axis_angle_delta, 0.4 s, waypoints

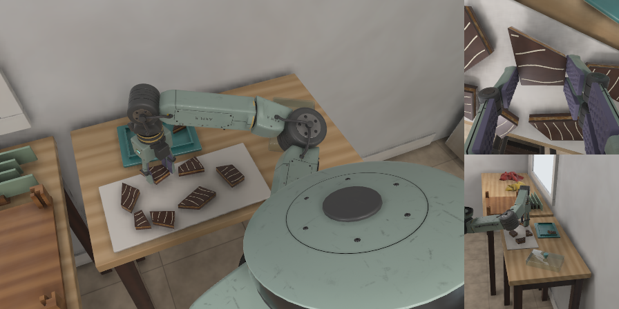R 660 24 66, 0 0 -100, 18 -98 0, 51. Base. Camera 62 224 888, 51 -37 -78, -58 -82 2

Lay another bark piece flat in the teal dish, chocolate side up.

position: 6.6 -0.8 2.0; rotation: 0.00 0.01 1.00 46.1; gripper: 4.7
base: 0.0 0.0 0.0
